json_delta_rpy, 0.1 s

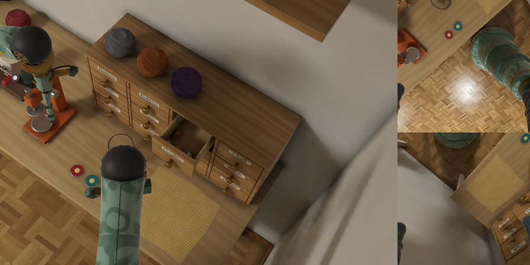R 354 59 561, 0 0 -100, 0 100 0, 83, tips 0 -49 96, 0 49 97. L 223 329 534, 0 0 -100, 0 -100 0, 83, tips 0 50 96, 0 -49 97. Camera 355 -226 1361, 17 45 -87, 98 -19 9

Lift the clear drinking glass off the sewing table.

{"right": {"position": {"x": 0.2, "y": 0.7, "z": -4.9}}, "left": {"position": {"x": 0.1, "y": 0.7, "z": -4.9}}}
